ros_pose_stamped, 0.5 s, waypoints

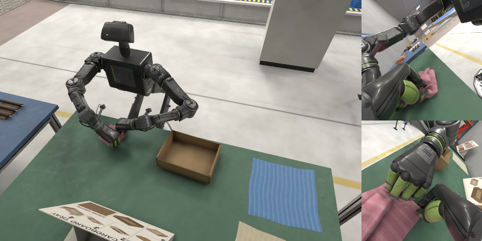R 520 169 27, 0 -6 -100, -3 100 -6, 0, tips 15 35 125, 21 50 125, 6 50 126, -12 47 122, -28 49 109. L 426 162 27, 1 -37 -93, -2 93 -37, 0, tips 15 -33 124, 21 -47 125, 4 -47 125, -13 -47 122, -28 -49 109. Base. Camera 1098 788 1014, -63 -25 -73, -35 94 -2
right_pose: {position: {x: 0.5203, y: 0.1691, z: 0.0270}, orientation: {x: -0.017, y: 0.999, z: -0.029, w: 0.000}}
right_gripper: {position: 0.0000}
right_thumb: {thumb_x: 0.0150, thumb_y: 0.0353, thumb_z: 0.1247}
right_index: {index_x: 0.0214, index_y: 0.0497, index_z: 0.1254}
right_middle: {middle_x: 0.0064, middle_y: 0.0499, middle_z: 0.1258}
right_ring: {ring_x: -0.0121, ring_y: 0.0472, ring_z: 0.1217}
right_little: {little_x: -0.0276, little_y: 0.0488, little_z: 0.1094}
left_pose: {position: {x: 0.4264, y: 0.1617, z: 0.0275}, orientation: {x: -0.009, y: 0.982, z: -0.190, w: 0.002}}
left_gripper: {position: 0.0000}
left_thumb: {thumb_x: 0.0147, thumb_y: -0.0328, thumb_z: 0.1235}
left_index: {index_x: 0.0211, index_y: -0.0474, index_z: 0.1247}
left_middle: {middle_x: 0.0038, middle_y: -0.0472, middle_z: 0.1253}
left_ring: {ring_x: -0.0128, ring_y: -0.0469, ring_z: 0.1220}
left_little: {little_x: -0.0280, little_y: -0.0493, little_z: 0.1093}
base: {forward: 0.0000, left: 0.0000, turn_left: 0.000}

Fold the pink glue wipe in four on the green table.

right_pose: {position: {x: 0.5208, y: 0.1835, z: 0.0213}, orientation: {x: -0.013, y: 0.999, z: -0.029, w: -0.001}}
right_thumb: {thumb_x: 0.0213, thumb_y: 0.0788, thumb_z: 0.0998}
right_index: {index_x: 0.0179, index_y: 0.0245, index_z: 0.1119}
right_middle: {middle_x: 0.0051, middle_y: 0.0375, middle_z: 0.1188}
right_ring: {ring_x: -0.0121, ring_y: 0.0476, ring_z: 0.1217}
right_little: {little_x: -0.0276, little_y: 0.0496, little_z: 0.1093}
left_pose: {position: {x: 0.4275, y: 0.1775, z: 0.0244}, orientation: {x: -0.009, y: 0.982, z: -0.190, w: 0.002}}
left_thumb: {thumb_x: 0.0205, thumb_y: -0.0729, thumb_z: 0.1024}
left_index: {index_x: 0.0178, index_y: -0.0251, index_z: 0.1125}
left_middle: {middle_x: 0.0052, middle_y: -0.0352, middle_z: 0.1181}
left_ring: {ring_x: -0.0127, ring_y: -0.0468, ring_z: 0.1220}
left_little: {little_x: -0.0279, little_y: -0.0495, little_z: 0.1093}
base: {forward: 0.0001, left: 0.0000, turn_left: 0.000}
